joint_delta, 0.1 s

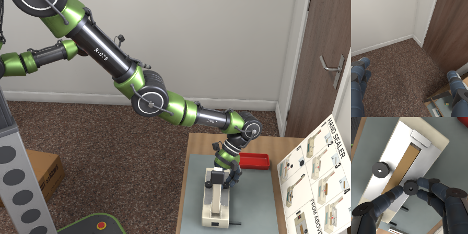R joints 21 27 40 -13 -105 -18, 483 -403 89, 0 0 -100, 100 -4 0, 22, tips 0 -19 145, 12 21 147, -12 19 147. L joints -2 -29 122 39 -38 70, 470 205 301, 78 26 -57, 31 -95 0, 126, tips 0 75 145, 12 -74 147, -12 -74 147. Torso joints 813. Base. Camera -88 -1039 1010, 41 69 -60, 84 -54 -3

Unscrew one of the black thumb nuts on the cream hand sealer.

R487481533444513413497t500502499i500497499m500497499 L500500500499500500500i500500500 B500500500
